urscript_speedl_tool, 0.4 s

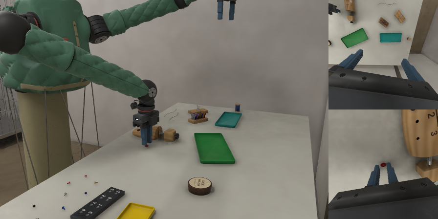R -72 433 1108, 0 100 0, 59 0 80, 20. L 284 -60 1404, 0 100 0, 59 0 81, 110. Camera 459, 0 26 97, 100 0 0

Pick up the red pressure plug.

speedl(in_tool([0.000, 0.000, 0.011, 0.00, -0.01, 0.00]), a=5) # right
rq_move(208) # right
speedl(in_tool([0.000, 0.000, 0.000, 0.00, 0.00, 0.00]), a=5) # left
rq_move(0) # left
